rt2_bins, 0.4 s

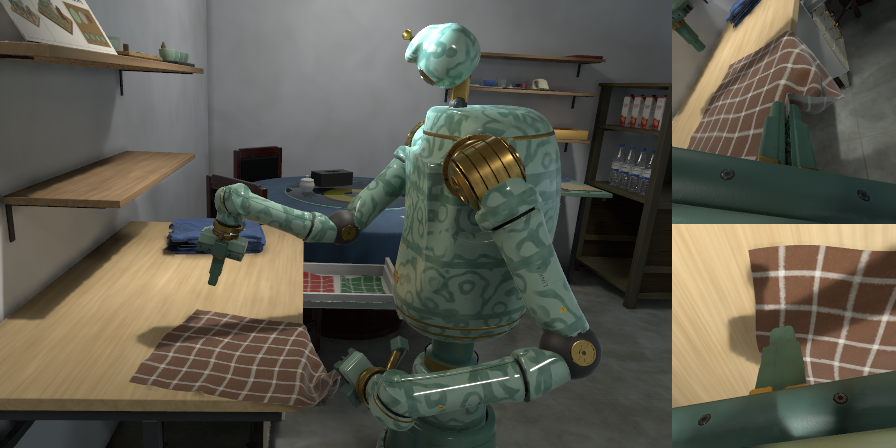R 584 -105 921, 25 1 -97, -97 1 -25, 0. L 271 196 865, 38 -88 -28, -62 -1 -79, 2. Base. Camera 331 1086 1397, -4 -97 -26, -100 2 5

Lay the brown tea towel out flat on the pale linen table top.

0 131 126 123 127 123 128 255 128 128 128 128 128 128 255 128 128 128
